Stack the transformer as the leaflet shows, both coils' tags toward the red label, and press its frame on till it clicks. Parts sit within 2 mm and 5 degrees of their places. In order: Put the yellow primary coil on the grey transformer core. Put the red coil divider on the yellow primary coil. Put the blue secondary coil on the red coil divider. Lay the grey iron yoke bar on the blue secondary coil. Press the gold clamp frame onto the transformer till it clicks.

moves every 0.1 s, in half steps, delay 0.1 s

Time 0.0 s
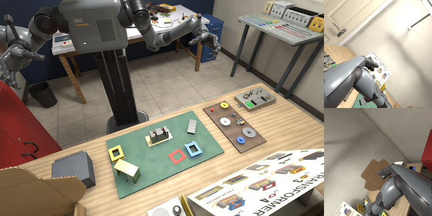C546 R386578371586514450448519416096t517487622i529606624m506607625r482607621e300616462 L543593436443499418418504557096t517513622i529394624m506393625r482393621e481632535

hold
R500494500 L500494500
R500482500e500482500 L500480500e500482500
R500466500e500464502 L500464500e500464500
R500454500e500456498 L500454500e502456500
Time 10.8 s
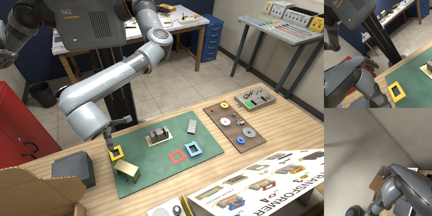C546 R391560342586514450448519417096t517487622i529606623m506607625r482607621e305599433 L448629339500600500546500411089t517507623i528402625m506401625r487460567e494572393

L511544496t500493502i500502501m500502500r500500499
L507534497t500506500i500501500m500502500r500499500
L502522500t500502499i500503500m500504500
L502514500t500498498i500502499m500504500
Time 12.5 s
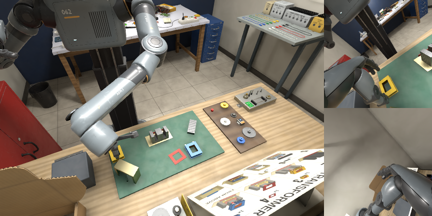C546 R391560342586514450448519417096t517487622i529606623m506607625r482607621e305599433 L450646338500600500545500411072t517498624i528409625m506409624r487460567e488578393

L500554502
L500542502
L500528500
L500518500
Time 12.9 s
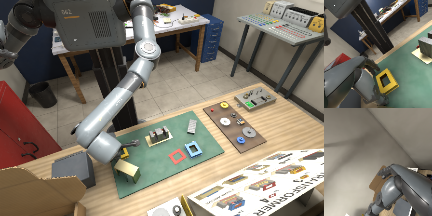C546 R391560342586514450448519417096t517487622i529606623m506607625r482607621e305599433 L450656338500600501545500411072t517498624i528409625m506409624r487460567e483581393

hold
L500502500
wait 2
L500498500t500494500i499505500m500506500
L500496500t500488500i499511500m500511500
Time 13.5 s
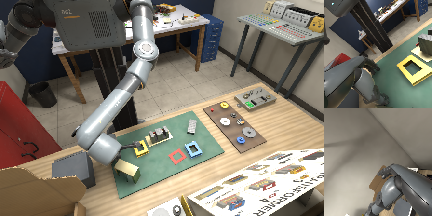C546 R391560342586514450448519417096t517487622i529606623m506607625r482607621e305599433 L450656338500600500545500411071t517497624i527410625m506410624r487460567e482581393

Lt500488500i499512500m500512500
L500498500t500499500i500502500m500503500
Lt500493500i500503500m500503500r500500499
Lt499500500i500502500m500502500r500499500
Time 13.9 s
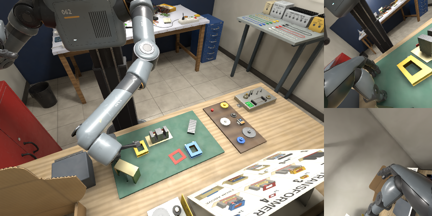C546 R391560342586514450448519417096t517487622i529606623m506607625r482607621e305599433 L450656338500600500545500411053t517488624i527419625m506419624r487460567e483581393

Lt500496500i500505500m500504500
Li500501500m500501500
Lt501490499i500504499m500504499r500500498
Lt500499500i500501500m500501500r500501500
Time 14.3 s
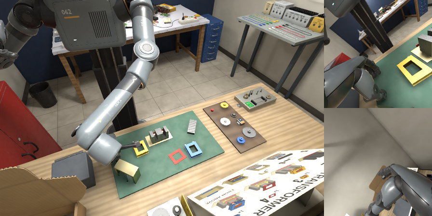C546 R391560342586514450448519417096t517487622i529606623m506607625r482607621e305599433 L450656338500600500545500411045t517484624i526423625m506423624r487459566e483581393

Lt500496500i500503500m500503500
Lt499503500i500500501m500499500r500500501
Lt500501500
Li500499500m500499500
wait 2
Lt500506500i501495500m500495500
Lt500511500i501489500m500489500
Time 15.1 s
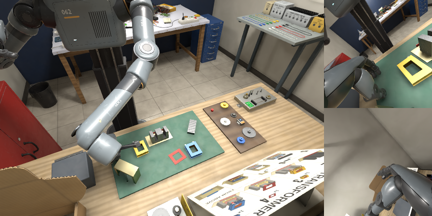C546 R391560342586514450448519417096t517487622i529606623m506607625r482607621e305599433 L450656338500600500545500411042t517482624i526424625m506424624r487460567e483581393

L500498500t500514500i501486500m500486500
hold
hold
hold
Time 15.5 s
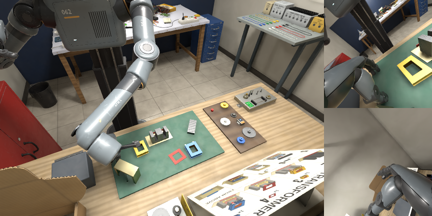C546 R391560342586514450448519417096t517487622i529606623m506607625r482607621e305599433 L450656338500600500545500411070t517496624i528410625m506410624r487460567e483581393

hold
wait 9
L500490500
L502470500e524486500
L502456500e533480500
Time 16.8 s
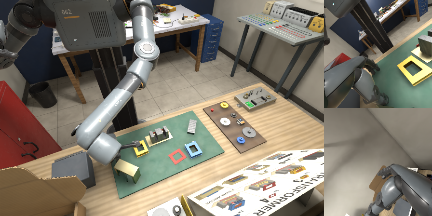C546 R391560342586514450448519417096t517487622i529606623m506607625r482607621e305599433 L450654338500600500545500411071t517497624i528409625m506409624r487460567e485580393

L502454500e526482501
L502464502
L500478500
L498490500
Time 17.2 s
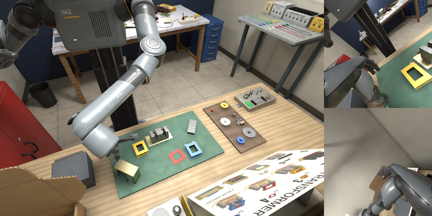C546 R391560342586514450448519417096t517487622i529606623m506607625r482607621e305599433 L450646338500600500545500411071t517497624i528409625m506409624r487460567e489577393

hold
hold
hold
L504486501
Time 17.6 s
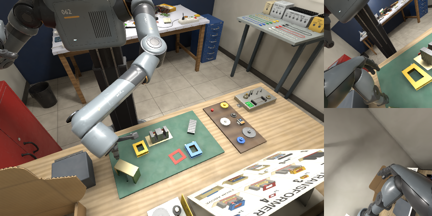C546 R391560342586514450448519417096t517487622i529606623m506607625r482607621e305599433 L450645338500600500545500411071t517497624i528409625m506409624r487460567e489577393

L508474501
L527476507
L549486513
L568496516500502502500
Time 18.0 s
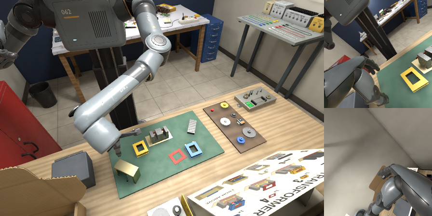C546 R391560342586513450448519417096t517487622i529606623m506607625r482607621e305599433 L456640340500600500545500411071t517497624i528409625m506409624r487460567e496576395

L578506518e557498524
L570512517
L554514514500502500500
L537514509
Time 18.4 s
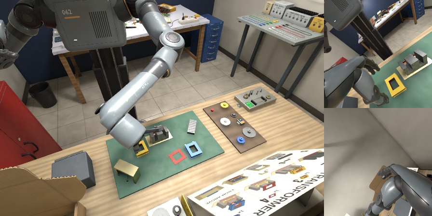C546 R391560342586514450448519416096t517487622i529606623m506607625r482607621e305599433 L471642343499600500544500410071t517497624i528409625m506409624r487460567e506576400

L523512506
L512510502
L506508501
L502504500
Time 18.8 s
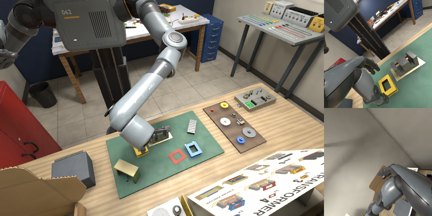C546 R391560342586514450448519417096t517487622i529606623m506607625r482607621e305599433 L474645344499600500544500410071t517497624i528409625m506409624r487460567e508577401

hold
hold
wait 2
L500514500
L500528502
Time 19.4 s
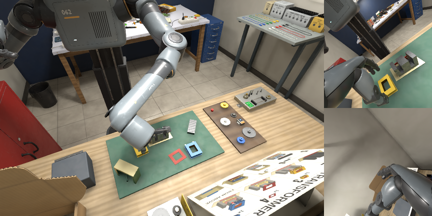C546 R391560342586514450448519417096t517487622i529606623m506607625r482607621e305599433 L474645344499600500544500410071t517497624i528409625m506409624r487460567e507578401

L500538502
L500542502t500496500i500502500m500503500
L502536502t500491500i499508500m500509500
L500526502t500488500i499511500m500512500
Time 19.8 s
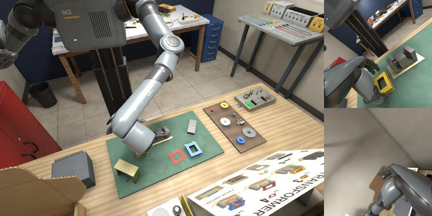C546 R391560342586514450448519417096t517487622i529606623m506607625r482607621e305599433 L474653344499600500544500410069t517495624i527410625m506410624r487460567e504581400

L500512500t500495500i499510500m500505500
Lt500501500i500504500m500505500
Lt500501500i500499500m500500501
Lt500492500i500503500m500503500r500500499
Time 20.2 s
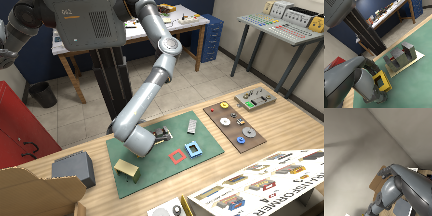C546 R391560342586514450448519417096t517487622i529606623m506607625r482607621e305599433 L474655344499600500543500410056t517491624i527418625m506418624r487460567e504582400

Lt501484499i500506499m500506499r500500497
Lt501479497i499510499m500509498
Lr500500497
Lt501480497i499511499m500511498r500500497
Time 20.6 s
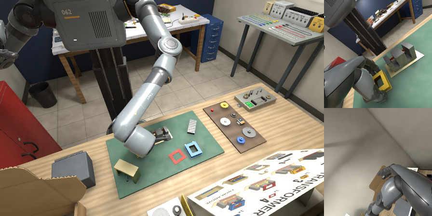C546 R391560342586514450448519417096t517487622i529606623m506607625r482607621e305599433 L474655344499600500543500410052t517487624i527419625m506419624r487460564e504582400

Lr500500497
Lr500500497
L500500500t502480497r500500497
L500486500
